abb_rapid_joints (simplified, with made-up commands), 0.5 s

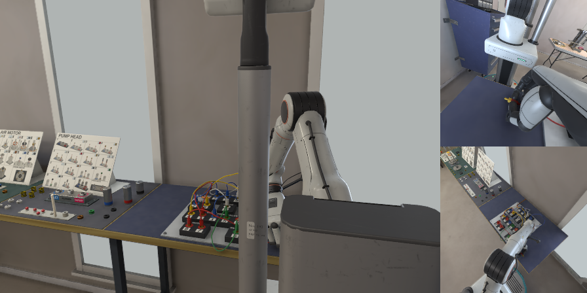R joints -21 36 99 -143 -107 65, 427 110 853, -8 -32 -94, -99 9 5, 0, tips 25 51 155, 27 78 157, 9 62 101, -14 58 90, -31 56 81. Torso joints 500. Base. Camera -566 71 1477, 93 26 -26, 27 -96 -2
MoveAbsJ [-21.0,36.3,99.2,-143.4,-106.7,64.7], v10, fine, tool0;
g_MoveTo 0.0;
Set_thumb [24.7,50.7,154.7];
Set_index [26.5,78.2,156.5];
Set_middle [9.2,62.0,100.5];
Set_ring [-14.2,57.6,89.5];
Set_little [-30.6,55.9,80.8];
Set_torso [499.9];
Set_base [0.0,0.0,0.0];

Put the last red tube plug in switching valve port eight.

MoveAbsJ [-18.6,27.0,101.5,-133.2,-109.0,55.7], v150, fine, tool0;
Set_thumb [25.6,57.8,151.8];
Set_index [27.3,72.1,153.7];
Set_middle [9.2,62.0,97.3];
Set_ring [-14.1,58.5,86.3];
Set_little [-29.6,56.9,78.7];
